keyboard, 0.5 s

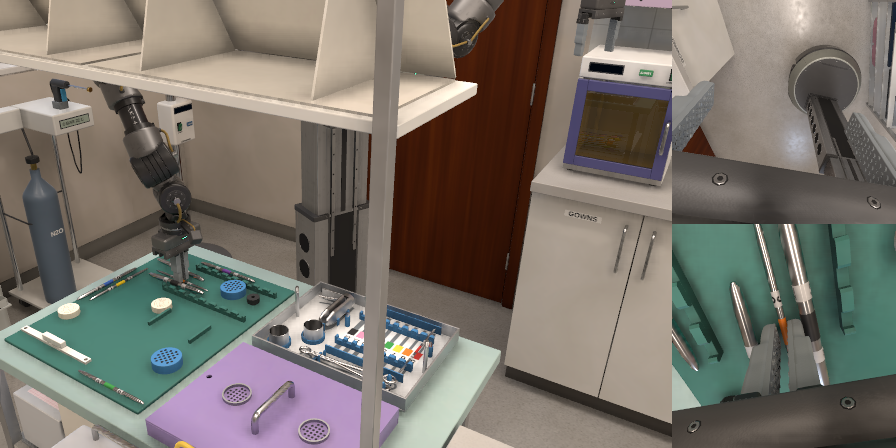R -356 736 1247, 0 100 0, -55 0 -84, 8. L 630 249 1521, 0 100 0, -83 0 -56, 110. Base. Camera 760, 1 43 90, 100 -1 0

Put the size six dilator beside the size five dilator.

R> f2 w1
